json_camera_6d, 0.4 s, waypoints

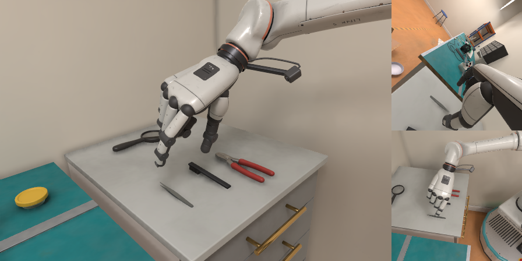R -21 42 573, -26 84 48, -72 17 -68, 68, tips 23 6 177, 21 127 178, 9 62 105, -14 57 94, -30 55 85. Camera 364, -4 -93 -37
{"arm": {"position": [-0.021, 0.042, 0.573], "rotation": [0.646, 0.519, -0.560, -0.719, 0.166, -0.675], "gripper": 0.068, "thumb": [0.023, 0.006, 0.177], "index": [0.021, 0.127, 0.178], "middle": [0.009, 0.062, 0.105], "ring": [-0.014, 0.057, 0.094], "little": [-0.030, 0.055, 0.085]}}

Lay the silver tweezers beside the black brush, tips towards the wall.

{"arm": {"position": [0.003, 0.039, 0.561], "rotation": [0.566, 0.690, -0.452, -0.686, 0.091, -0.722], "gripper": 0.100, "thumb": [0.021, -0.016, 0.175], "index": [0.022, 0.149, 0.176], "middle": [0.009, 0.062, 0.105], "ring": [-0.014, 0.057, 0.093], "little": [-0.030, 0.056, 0.084]}}
